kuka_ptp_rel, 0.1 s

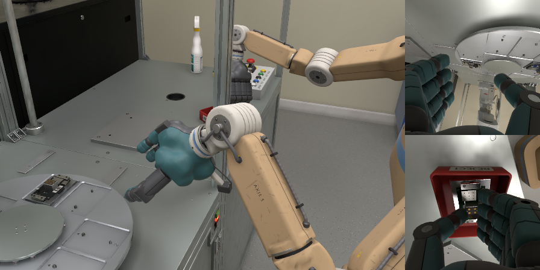R joints 55 38 49 45 -104 -153, 667 -416 57, 5 23 -97, -84 53 8, 18, tips 0 -23 180, 43 21 183, 14 21 183, -14 21 183, -43 21 183. L joints 29 40 118 40 -87 -59, 638 288 193, 73 -16 -66, 4 98 -20, 83, tips 0 57 181, 43 -52 183, 14 -52 183, -14 -52 183, -43 -52 183. Torso joints 437. Camera 295 902 665, 30 -83 -47, -94 -34 1

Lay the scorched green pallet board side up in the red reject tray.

R: PTP_REL {A1 0.09, A2 0.05, A3 -0.11, A4 0.00, A5 -0.02, A6 -0.06}
R: GRIP(20.6)
L: GRIP(82.5)
